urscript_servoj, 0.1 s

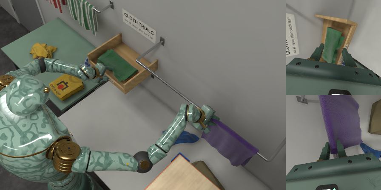R joints 67 45 -38 64 54 -83 -53, 659 -531 575, 66 -39 -64, -70 -1 -71, 22. L joints 57 33 -68 112 50 -101 9, 540 134 460, 76 1 -64, -64 0 -76, 59. Torso joints 604. Base. Camera -92 -782 1776, 41 41 -81, 72 -70 1
servoj([1.1768, 0.7829, -0.6657, 1.1117, 0.9365, -1.4491, -0.9229]) # right
rq_move(203) # right
servoj([1.0028, 0.5832, -1.1798, 1.9500, 0.8734, -1.7625, 0.1609]) # left
rq_move(118) # left
set_torso([0.604])
set_base([0.000, 0.000, 0.0000])

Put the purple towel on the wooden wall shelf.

servoj([1.1619, 0.7599, -0.6685, 1.1845, 0.9386, -1.5170, -0.8407]) # right
rq_move(206) # right
servoj([1.0026, 0.5850, -1.1796, 1.9496, 0.8727, -1.7591, 0.1591]) # left
set_base([0.000, 0.000, 0.0004])
